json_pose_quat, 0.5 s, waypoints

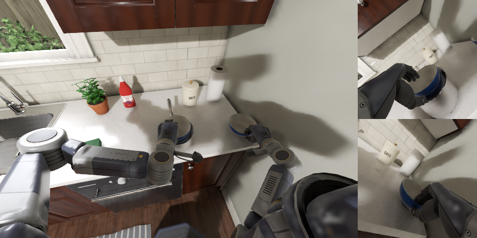R 451 -447 58, 50 -10 -86, 84 -17 51, 7, tips 15 33 124, 21 54 126, 4 55 126, -12 62 122, -28 60 109. L 464 -68 140, 48 -13 -87, -84 22 -50, 51, tips 14 -14 125, 21 -80 125, 4 -79 125, -12 -85 122, -27 -81 109. Camera 113 -18 602, 69 -14 -71, -20 -98 0
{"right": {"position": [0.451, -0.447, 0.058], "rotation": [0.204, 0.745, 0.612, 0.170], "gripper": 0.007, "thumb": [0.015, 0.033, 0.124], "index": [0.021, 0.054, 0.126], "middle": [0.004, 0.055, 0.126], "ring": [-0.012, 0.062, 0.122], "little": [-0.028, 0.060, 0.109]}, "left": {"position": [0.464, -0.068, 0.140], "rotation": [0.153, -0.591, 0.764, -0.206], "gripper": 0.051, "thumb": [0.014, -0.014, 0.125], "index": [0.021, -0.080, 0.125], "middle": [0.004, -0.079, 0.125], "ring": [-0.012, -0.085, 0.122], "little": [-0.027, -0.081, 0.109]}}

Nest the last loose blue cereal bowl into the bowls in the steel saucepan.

{"right": {"position": [0.451, -0.447, 0.061], "gripper": 0.000, "thumb": [0.020, 0.072, 0.104], "index": [0.019, 0.030, 0.114], "middle": [0.004, 0.045, 0.120], "ring": [-0.012, 0.057, 0.120], "little": [-0.027, 0.057, 0.108]}, "left": {"position": [0.460, -0.045, 0.205], "rotation": [0.156, -0.590, 0.764, -0.210], "gripper": 0.052, "thumb": [0.015, -0.013, 0.125], "middle": [0.004, -0.080, 0.125], "ring": [-0.012, -0.082, 0.122], "little": [-0.027, -0.083, 0.109]}}
